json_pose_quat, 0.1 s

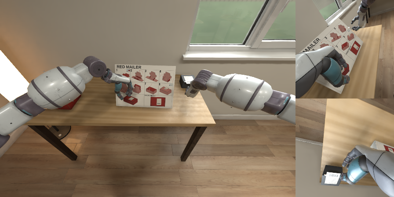R 897 -327 899, 94 -23 -27, -20 29 -94, 25, tips 21 35 153, 30 81 154, 6 81 154. L 753 143 935, -7 -3 -100, -71 71 3, 31, tips 21 -32 153, 30 -83 154, 5 -83 154. Base. Head 0 43. Camera 214 0 1411, 73 0 -68, 0 -100 0
{"right": {"position": [0.897, -0.327, 0.899], "rotation": [0.428, -0.415, 0.680, -0.427], "gripper": 0.025, "thumb": [0.021, 0.035, 0.153], "index": [0.030, 0.081, 0.154], "middle": [0.006, 0.081, 0.154]}, "left": {"position": [0.753, 0.143, 0.935], "rotation": [0.040, 0.383, -0.923, -0.001], "gripper": 0.031, "thumb": [0.021, -0.032, 0.153], "index": [0.030, -0.083, 0.154], "middle": [0.005, -0.083, 0.154]}, "base": [0.000, 0.000, 0.000], "head": [0.000, 0.751]}

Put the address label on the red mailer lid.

{"right": {"position": [0.917, -0.344, 0.886], "rotation": [0.449, -0.458, 0.620, -0.452], "gripper": 0.026}, "head": [0.001, 0.752]}
